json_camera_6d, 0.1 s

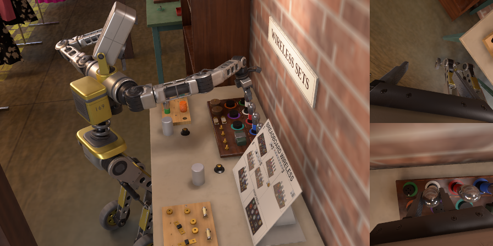R 328 -144 2043, 32 73 60, 25 54 -80, 39. L -384 -339 2298, 8 81 58, 63 41 -66, 110. Base. Camera 1216, -7 -81 -58
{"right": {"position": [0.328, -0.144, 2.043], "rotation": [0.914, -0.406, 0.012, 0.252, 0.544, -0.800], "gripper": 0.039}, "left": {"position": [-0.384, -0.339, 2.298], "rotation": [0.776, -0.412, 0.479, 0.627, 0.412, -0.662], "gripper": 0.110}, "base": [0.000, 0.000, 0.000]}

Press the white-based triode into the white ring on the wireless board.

{"right": {"position": [0.328, -0.144, 2.044], "rotation": [0.915, -0.403, 0.008, 0.248, 0.546, -0.801], "gripper": 0.030}, "left": {"position": [-0.384, -0.339, 2.298], "rotation": [0.776, -0.412, 0.478, 0.626, 0.412, -0.662], "gripper": 0.110}, "base": [0.000, 0.000, 0.000]}
